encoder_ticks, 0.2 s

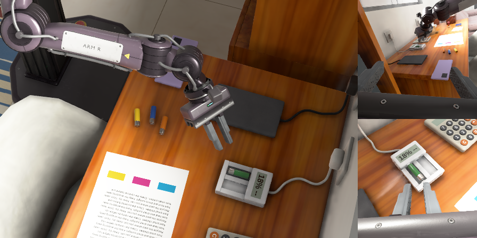R joints 15 32 -22 79 5 -57 -126, 624 -407 90, 56 -41 -72, -57 -82 3, 19. L joints 22 71 -80 110 19 32 -154, 393 107 190, 43 -90 -7, -86 -39 -33, 110. Torso joints 790. Camera 724 -1030 1333, -15 46 -88, 95 32 0
2214,2411,1803,2945,2107,1400,609,19,2304,2853,1134,3301,2267,2414,292,110,790

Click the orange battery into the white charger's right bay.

2226,2419,1711,2963,2240,1303,646,19,2304,2853,1134,3301,2267,2414,292,110,790
